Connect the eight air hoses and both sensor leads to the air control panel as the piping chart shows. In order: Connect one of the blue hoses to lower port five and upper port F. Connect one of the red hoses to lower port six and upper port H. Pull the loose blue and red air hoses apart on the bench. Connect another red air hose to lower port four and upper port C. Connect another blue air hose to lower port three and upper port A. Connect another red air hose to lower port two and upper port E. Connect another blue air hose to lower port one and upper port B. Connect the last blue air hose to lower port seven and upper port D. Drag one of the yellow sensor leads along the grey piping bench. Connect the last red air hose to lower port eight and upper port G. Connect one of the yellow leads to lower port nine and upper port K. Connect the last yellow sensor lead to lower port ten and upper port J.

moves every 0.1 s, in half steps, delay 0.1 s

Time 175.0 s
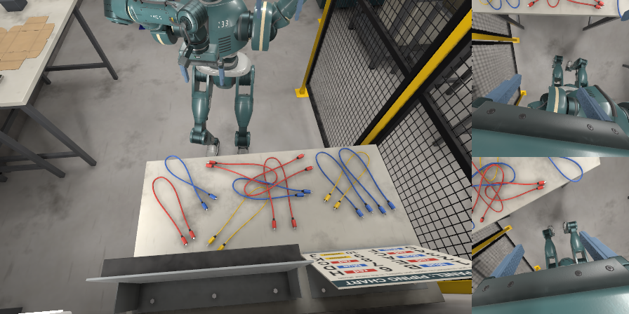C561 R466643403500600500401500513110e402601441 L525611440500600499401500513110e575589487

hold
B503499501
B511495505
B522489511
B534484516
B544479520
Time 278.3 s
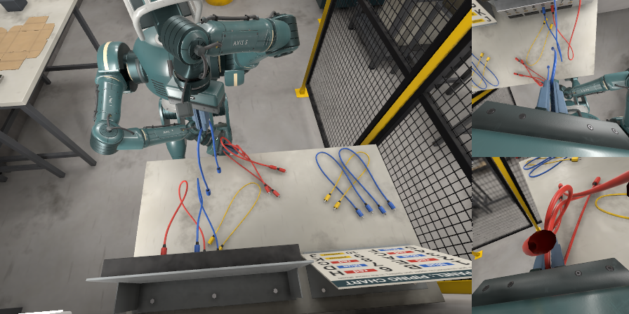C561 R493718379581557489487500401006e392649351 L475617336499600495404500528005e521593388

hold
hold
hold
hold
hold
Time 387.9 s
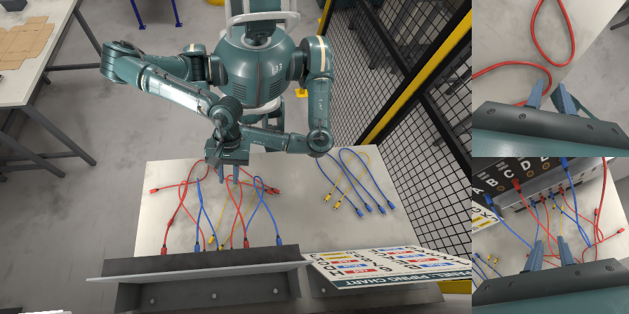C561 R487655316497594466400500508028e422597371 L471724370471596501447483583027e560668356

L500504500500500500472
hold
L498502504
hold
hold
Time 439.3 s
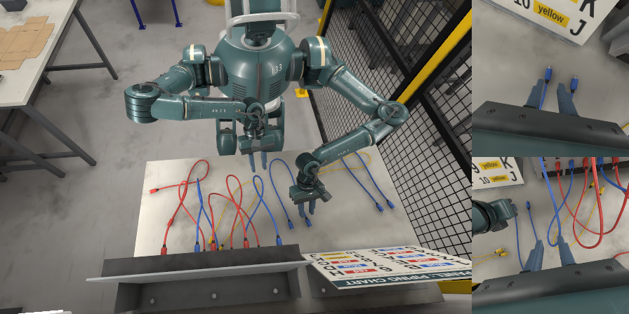C561 R512683339512587452403500476028e433615354 L559715309515587453405500470028e614651369

L513520485498498500500
L515528483
L509528483
L505526484
L505522486
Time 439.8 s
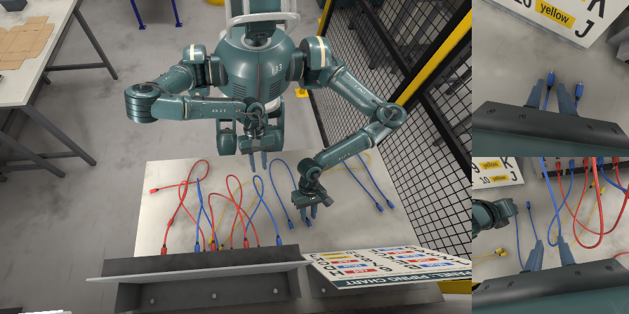C561 R512683339512587452403500476028e433615354 L561720306515587452405500469028e614654369

L503514492
hold
hold
L498500502500500500472
hold
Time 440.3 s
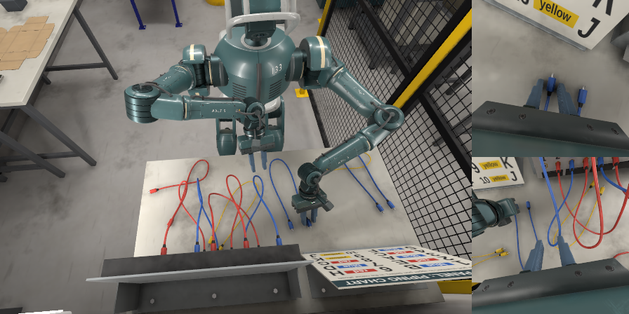C561 R512683339512587452403500476028e433615354 L562723304515586452405500469028e613656369

L500500500
hold
hold
hold
R509486517502500500500 L500478500
R521474534504500500500e526474504 L504452502498498502500
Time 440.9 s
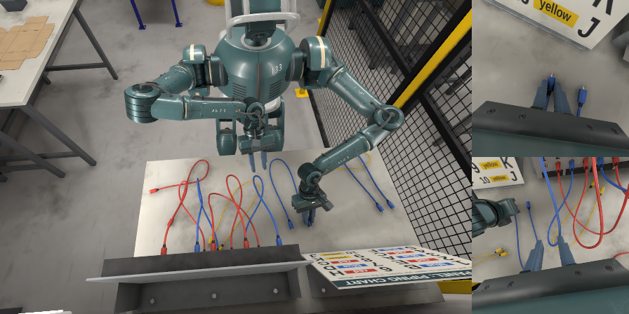C561 R512683339512587452403500476028e433615354 L562723304515587452405500469014e613656369

R551470544508500503500 L521428514493488517500
R581478538510500503500 L542424527487478533500
R601500514512500503500 L559450537482470547500e587496591
R600524482512500503500 L563486539478466550500e584510605
R570550445512500503500 L550516532481472541500
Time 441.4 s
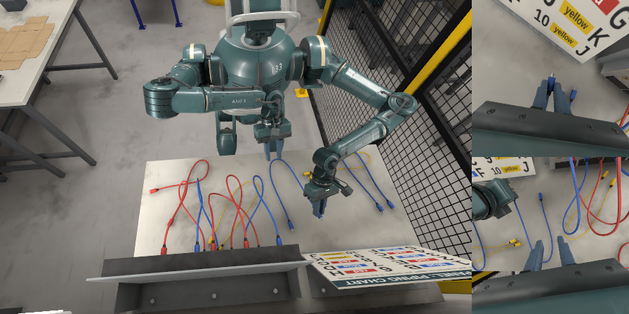C561 R527678347510590458403500476028e449611353 L569708309505584446412478458014e626651380

R538570419512500503500 L535526521486482527500
R517580405510500501500e518562477 L519522512491490515500
R516580403510498501500e517562481 L510514507495494508500
R516580403510498501500e523566484 L506506502
R514580403510500503500e529570488 L504502500500498500500
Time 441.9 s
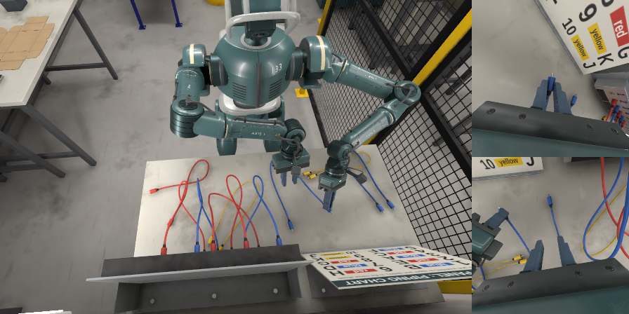C561 R539695328508594468403500476028e461625348 L577713314496576436428453449014e636656395

R511574409508500503500e535568493
R510566421506498502500e538564497 L500500500
R507548440504498500500e530546500
R503532460502500500500
R500518476
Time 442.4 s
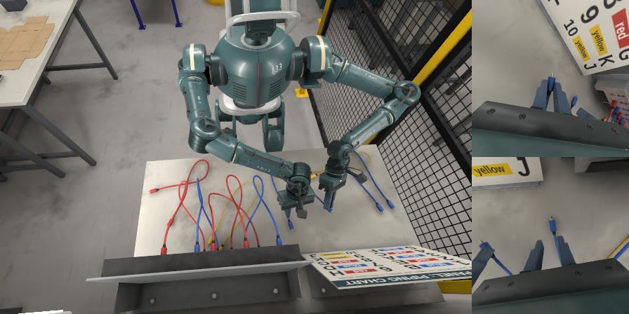C561 R543712308506597476403500475028e470641346 L578713314497576436428453448014e636656396

R499510488500500500500
R498504494
hold
hold
R496512494500502500500
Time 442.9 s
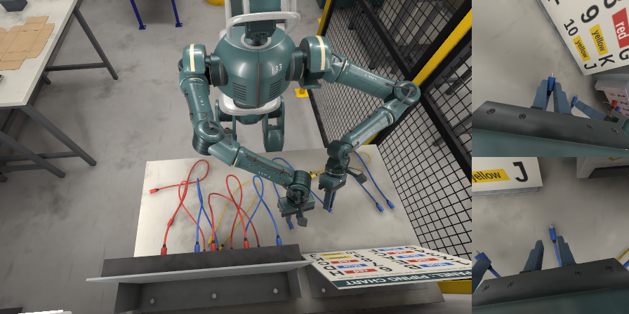C561 R543715305506597477403500475028e472644347 L578713314497576436428453448014e636656396

R493524489
R493534487500502500500
R495532488
R499530492
R500526494
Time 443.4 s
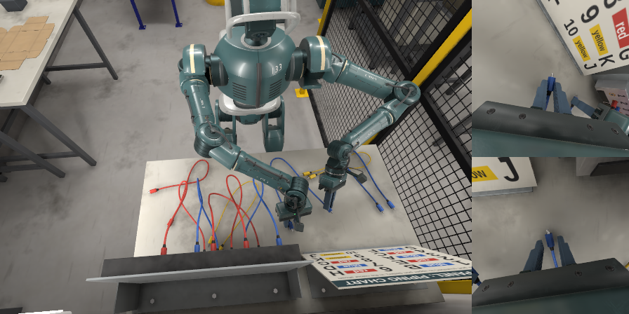C561 R541721302506597477403500477028e472648347 L578713314497576436428453448014e636656396

R500516496
R500506498
hold
R500502498498500500472
hold
hold
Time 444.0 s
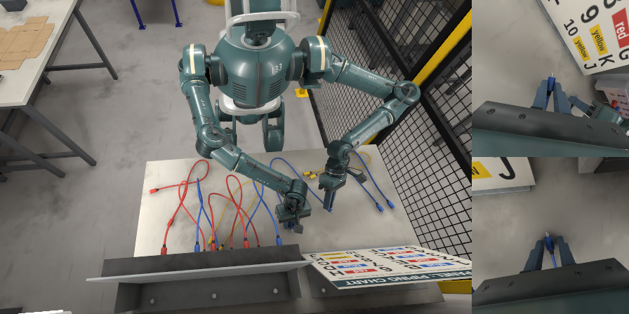C561 R542724302506597476403500477025e473650347 L578713315497576435428453448014e636656396

hold
hold
hold
R500480500
R500452504e494466498 Le500498500
R494422524500502500500e478444494
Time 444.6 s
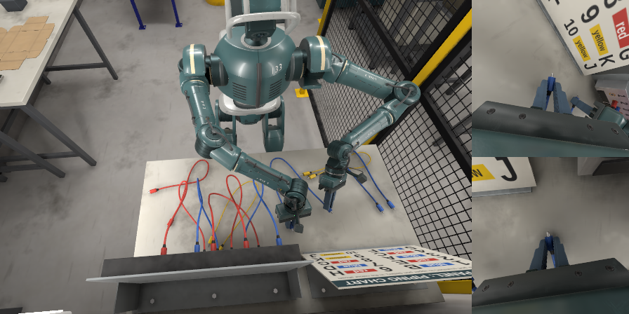C561 R542721301506597476403500477014e473650347 L578713314497576436428453448014e636656396

R488406547502504500500e464432495
R483398565502504500500e458424499
R482398575502504500500 L498498500500500502500
R482400579500506500500 L490488497498504504500
R480398579500506500500 L477472492496508506500
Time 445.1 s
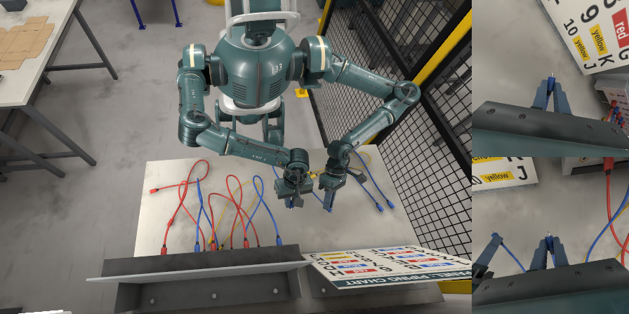C561 R538696316506597476402500479014e464632346 L577713314496576435429453448014e636656396

R464400571502506502500e457434517 L453444484493516510500
R443408558502506502500e440436519 L433420479491524513500
R416424526502506500500e416452520 L418408476491530517500
R400440492502506500500 L408412471490532519500
R414454447502506500500 L394442466492536523500
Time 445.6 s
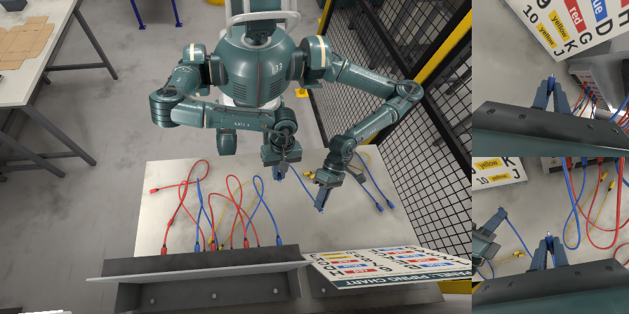C561 R524674328504597475401500485014e449616351 L562695309475570433427441466014e634652392

R443462409500506500500 L385478463492538525500e462506445
R471470383500506502500 L386520463494536526500
R486474375500506502500e535510491 L394548464494530522500
R496478373498504500500e553510488 L413558459497522518500
R497486377496504500500 L431552453497514512500
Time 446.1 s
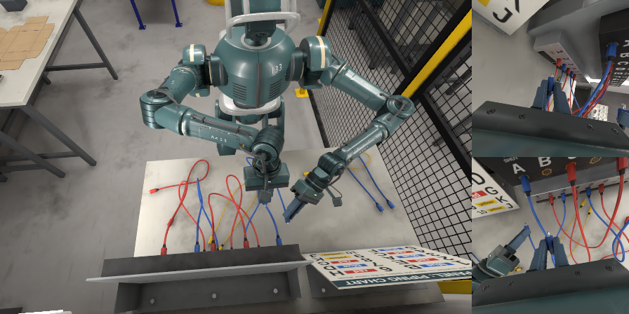C561 R513665303502597476401500490014e443617351 L534696299443558442434426491014e624655378

R500512402 L450544446500508506500
R499536430498502500500 L464536447
R501544458 L475526456
R502536476 L483522467
R503522488 L492514479
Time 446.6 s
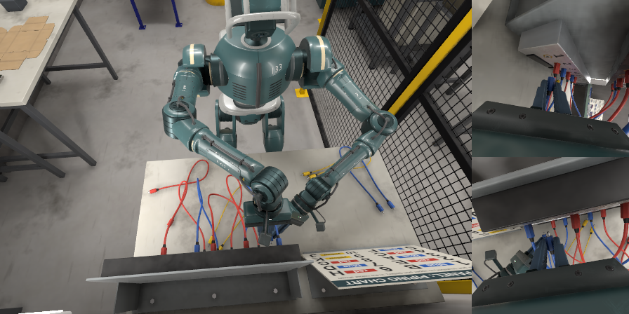C561 R513670283502597475400500492014e455624348 L523705286437555445436423496014e610660367

R502512496 L495506488
hold
R500502500
hold
hold
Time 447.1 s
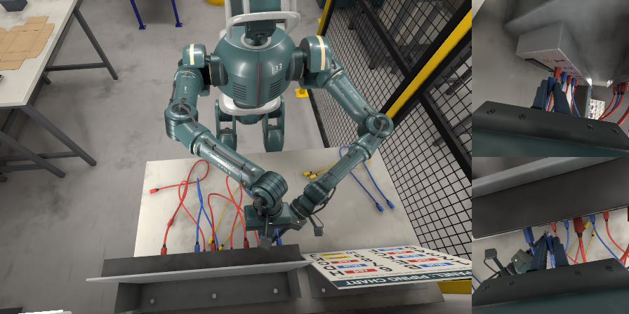C561 R513673282502597475400500492014e456626347 L522706284437555445436423495014e607661365

hold
hold
hold
hold
hold
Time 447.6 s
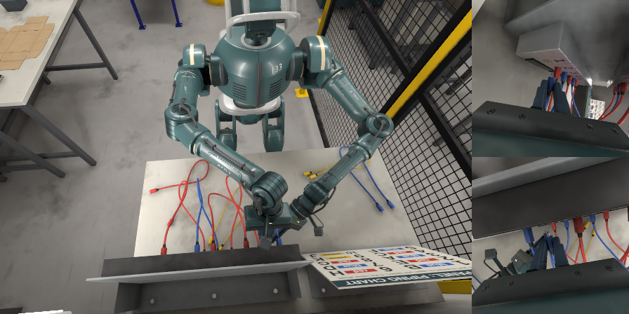C561 R513673282502597475400500492014e456626347 L522706284437555445436423495014e607661365

hold
R498498498 L502502498
R490498493 L511510489500498500500
R483496489502502500500 L520518479500496500500
R487498485 L516514479
R497498486 L507504483
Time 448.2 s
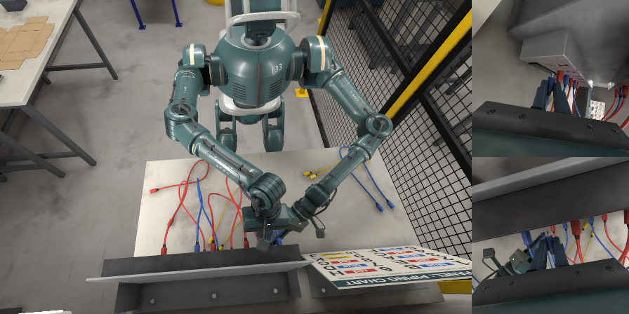C561 R511672281502597475400500492014e456626347 L524708282438555444436423495014e607663366

R501500486 L503498484
R499498484498500502500 L503500484500498498500
R499498482496502500500 L503500482
R500500478494502500500 L506500478498496500500
R498498476492502499500 L508498477496496502500
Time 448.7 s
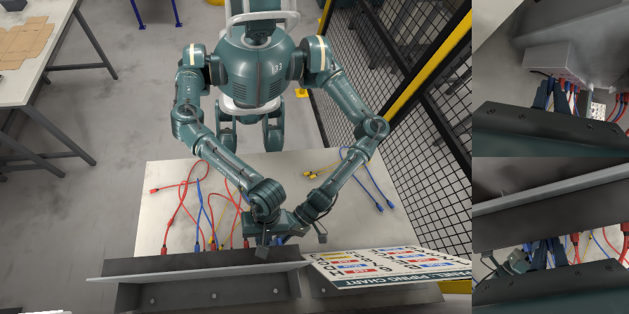C561 R511672278502597476400500493014e460627347 L525709278439556444436424494014e604664365

R498498474492502499500 L508498475494494500500
L508498475
R498498478 L510496475
R497498482494502500500
hold
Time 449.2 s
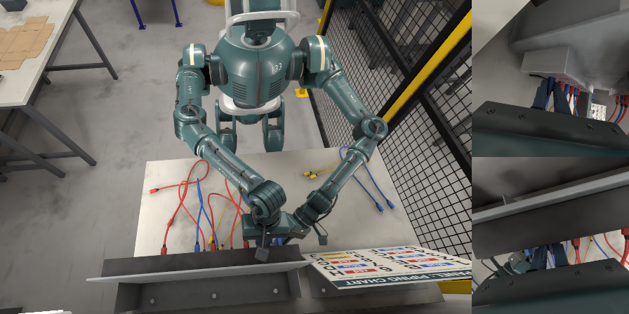C561 R511672276502597474400500493014e462628347 L525709277439556443436424494014e603664364

hold
R498498494496502500500 L505500492498498500500
R500500504498500500500 L502500504
R500500506500500500500 L502502506500500500500
hold
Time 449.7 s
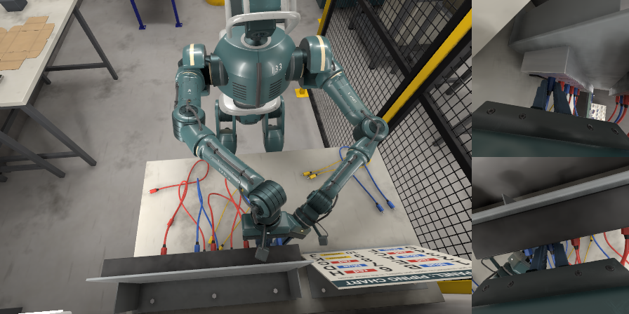C561 R511672276502596474400500493014e460628347 L525709277439555443436424494014e604664364

hold
hold
R500500504502500500514 L502502504500500500514
hold
R500498504
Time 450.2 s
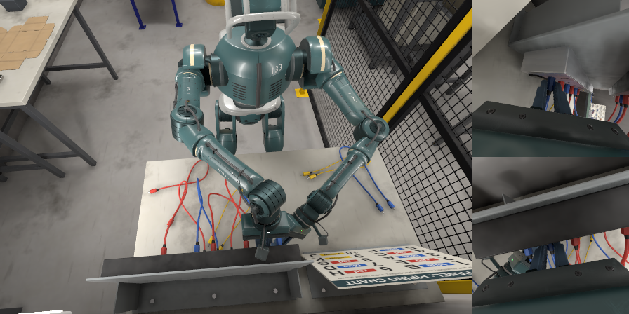C561 R511672277502597474400500493019e460628347 L525709277439555443436423495018e604664364

hold
R500494502e500488504 L505494510
R499486508 L516484529e529478512
R499474518 L534472549
R492466525 L553464562
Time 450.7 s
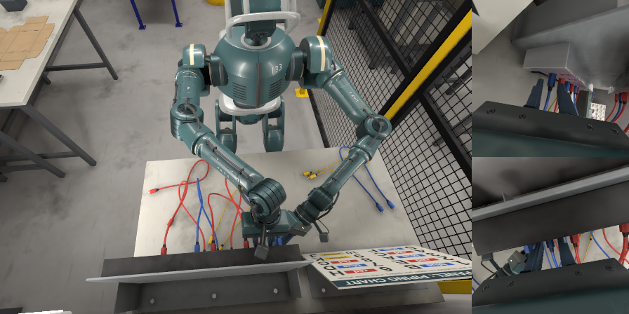C561 R511671278502597474400500493028e459626347 L526708280439555443436423494028e607662366

R482466531 L556462575500510496500
R469472538498500500500 L546460584501530490500
R455478543 L530460599499552486500
R444484546498500500500 L517454618495576482500e539512545
R442486546498500500500 L512452633494592477500
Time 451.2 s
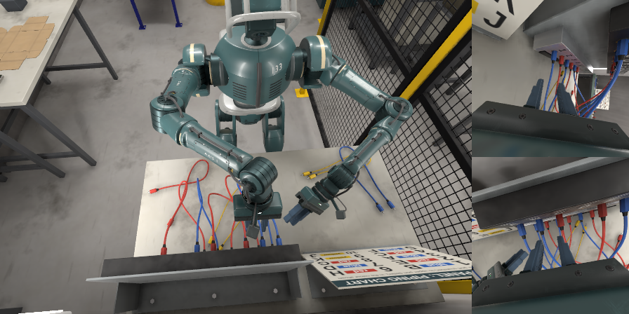C561 R505663286501596473400500493028e446620349 L538698300433559455432427507028e624656379

R440488548498500500500 L509448639490598479500
R440486548498500500500e424484528 L511448639485600481500
R440488548498500500500 L517452638483600483500
R440488548498500500500 L530454633481600486500
R440488546498500500500 L547462618481602488500e504478500
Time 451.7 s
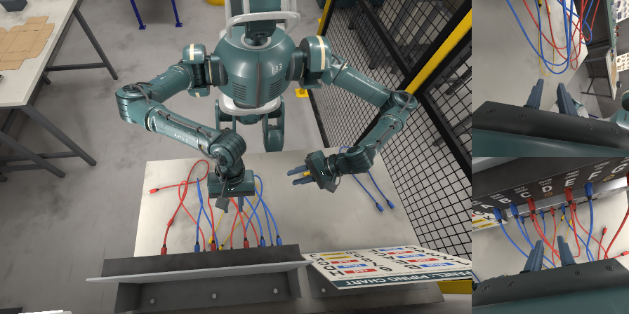C561 R489659298502595470400500493028e425616356 L541684335429570510452442566028e629655384

R440486546498500500500 L566468601479602492500e502474500
R444486546498500500500 L588478583478602496500e507476509
R449488542498500500500 L609486567478602500500e515484519
R459492533498500500500 L627496550478600504500e520496530
R470494524 L633506540479600508500e523488536
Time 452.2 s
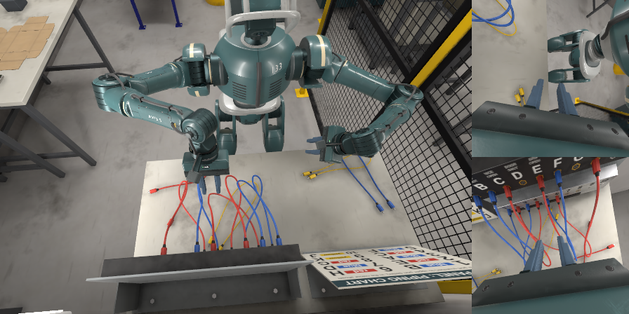C561 R474656310502594467400500493028e408616366 L560677360460579547523460588028e631650387

R481494515e487502511 L628520534483600511500e527458546
R485498511e489502511 L614534533485600511500e524444550
R489498507 L598552532489600515500e521464546
R494500506498500500500 L582574532493600517500e519498542
R498500502 L566596533496600520500e519522540
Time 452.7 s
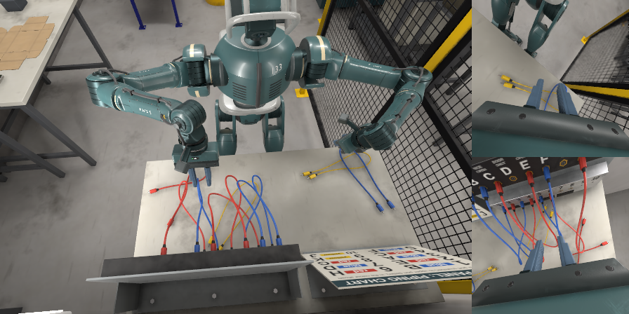C561 R468655314502594466400500493028e403617370 L590683370496585553588478541028e637642399

R498500502 L550610534498596520500e514530531
L536608531500590520500
L526594524503576516500
L519566517503554510500
L511540511502532506500
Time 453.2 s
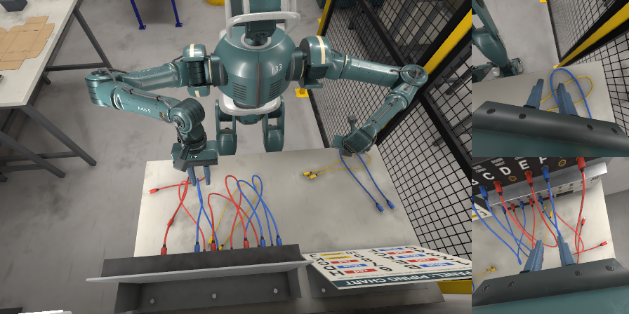C561 R468655315502594465400500493028e402617371 L602709378521586546593496464028e640648406

L506520504500516504500
L502510502500508502500
hold
hold
L502512506
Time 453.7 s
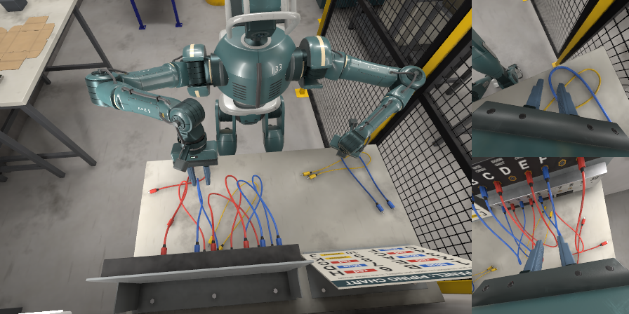C561 R468655315502594465400500493028e402617371 L604715380526587543586500449028e641650407

L503526512502502500500
L507532517
L507530515
L507528513
L507524511
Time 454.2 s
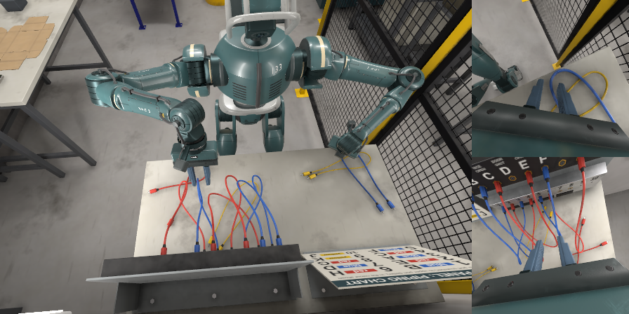C561 R468655315502594465400500493028e402617371 L605721383526586543585500448028e641652409

L506514506
L504512506500500502472
hold
L504512506500500500500
hold
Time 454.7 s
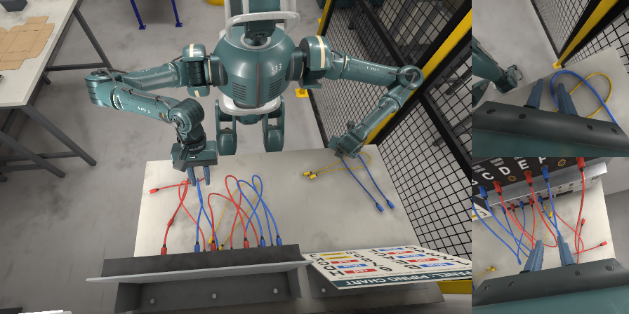C561 R468655315502594465400500493028e402617371 L605723384526587542585500448028e641652410

hold
hold
hold
hold
hold
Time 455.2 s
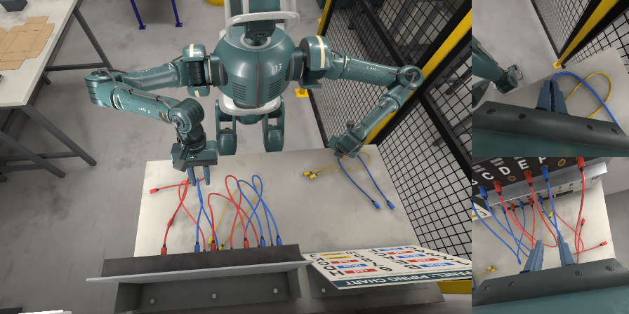C561 R468655315502594465400500493028e402617371 L605723384526587542585500448005e641652410

hold
L503498510
L501480516
L493454515
L484434505
L477418486496500498500
